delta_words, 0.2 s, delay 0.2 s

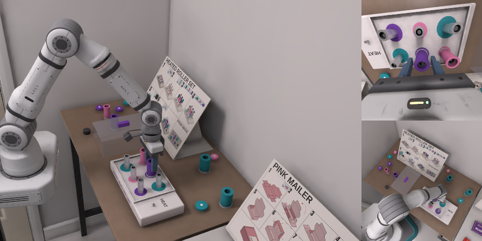R -58 989 1180, 1 100 0, -44 0 90, 47. Base. Camera 1085, 3 56 83, 100 -5 0

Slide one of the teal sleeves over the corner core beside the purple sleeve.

R right 2 up 22 away 1 tipaway 0 open 1 B500500500
